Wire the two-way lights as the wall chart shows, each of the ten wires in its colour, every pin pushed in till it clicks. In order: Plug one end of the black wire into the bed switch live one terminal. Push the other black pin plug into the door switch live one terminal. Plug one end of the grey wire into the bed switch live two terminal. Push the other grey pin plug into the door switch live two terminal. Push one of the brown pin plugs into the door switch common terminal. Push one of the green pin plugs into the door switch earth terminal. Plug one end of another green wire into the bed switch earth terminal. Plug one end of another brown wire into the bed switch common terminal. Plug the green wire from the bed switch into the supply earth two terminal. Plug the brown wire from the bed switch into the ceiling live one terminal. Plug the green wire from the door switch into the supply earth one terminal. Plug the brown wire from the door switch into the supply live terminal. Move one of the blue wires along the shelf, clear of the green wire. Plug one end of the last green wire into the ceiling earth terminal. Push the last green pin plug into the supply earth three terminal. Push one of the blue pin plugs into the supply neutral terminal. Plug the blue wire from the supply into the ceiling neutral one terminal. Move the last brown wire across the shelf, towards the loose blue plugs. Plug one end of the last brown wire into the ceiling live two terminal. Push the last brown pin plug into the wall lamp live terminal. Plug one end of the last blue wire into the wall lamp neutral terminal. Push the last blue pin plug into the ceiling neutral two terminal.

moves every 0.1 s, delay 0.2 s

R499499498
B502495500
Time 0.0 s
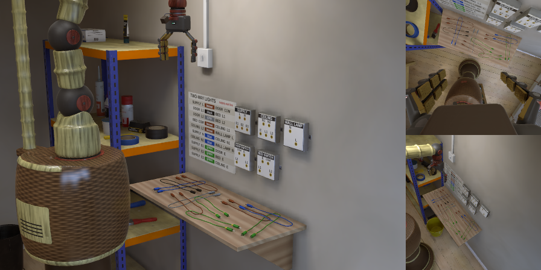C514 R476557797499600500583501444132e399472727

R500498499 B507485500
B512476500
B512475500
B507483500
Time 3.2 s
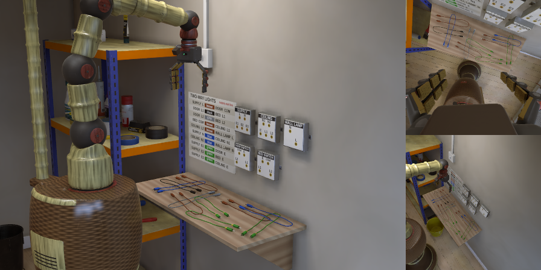C514 R487588796499600500583501444132e410500726

R499518498e502521502
R500520498e503521503
R500519499e503521503
R500518499e503521503
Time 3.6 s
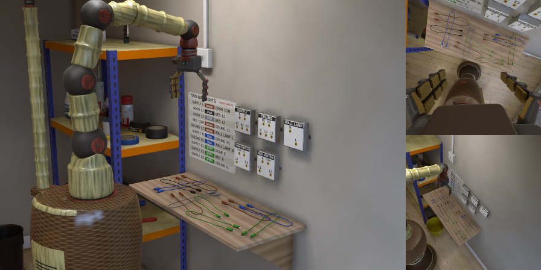C514 R487596795499600500583501444132e410509726

R499518499e502521502
R499520499e502521502
R499520499e502521502
R500518498e503521502
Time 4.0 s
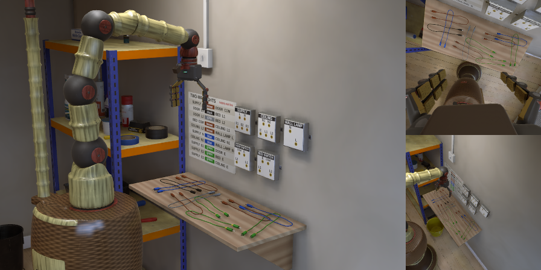C514 R487605796499600500583501444132e410518726

R500518498e502521502
R500519499e502521502
R499517499e502521502
R499512499e502520502
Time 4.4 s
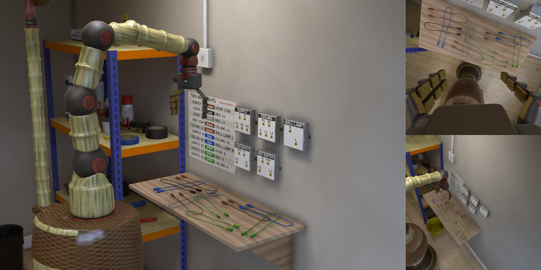C514 R487614795499600500583501444132e410527726

R499507499e502514502
hold
R500500498
hold
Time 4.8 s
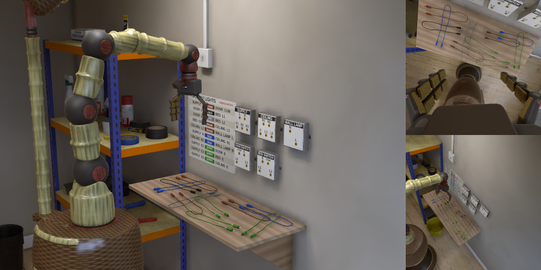C514 R487619796499600500583501444132e410535726

hold
hold
R499504503500503500460
R499509507500507500460
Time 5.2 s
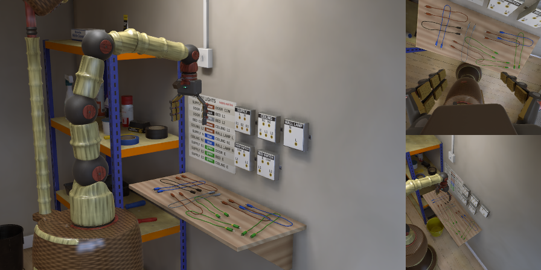C514 R487619795499600500583501444132e410535726

R499519514500514500460
R500528521501520500500
R499537528501525499460
R499540530501528499460
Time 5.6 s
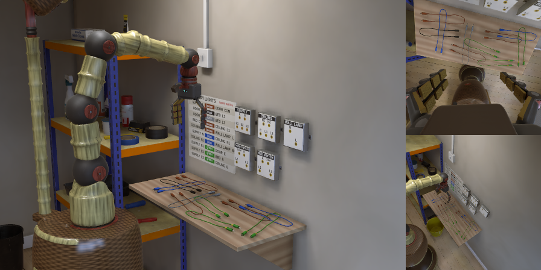C514 R486625800499600499573500432128e412535728

R498542531501529499460
R498542531502529499460
R498542531502530499460
R499541532502530499460
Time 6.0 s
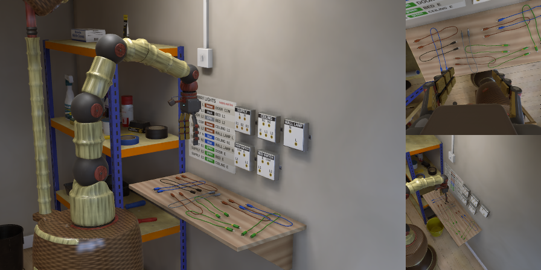C514 R486643813500600499540499408093e419539738

R499542532501530499460
R499542532501530499460
R499543531501530499500
R499542530502529499500
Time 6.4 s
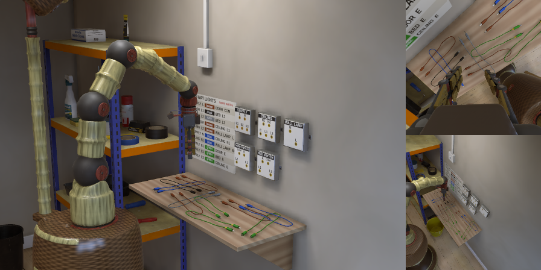C514 R485662827501600499496499400057e426545751

R499542527502529499500
R499541522501528499500
R500539515501526500500
R500536508501523500500
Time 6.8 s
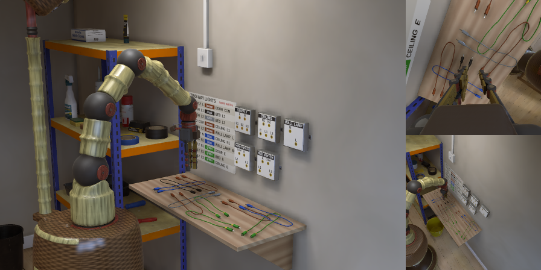C514 R485680840502600498454499411030e433554765

R501527502501516499500
R501516499501510499500
R500505499
R500501498
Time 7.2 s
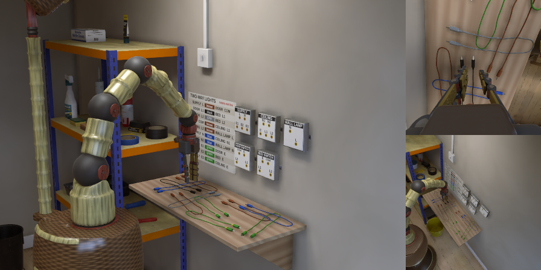C514 R485694843502600497431499428030e437561773

R500499499501500500500
hold
R501500499500500500488
R501505498500501500500
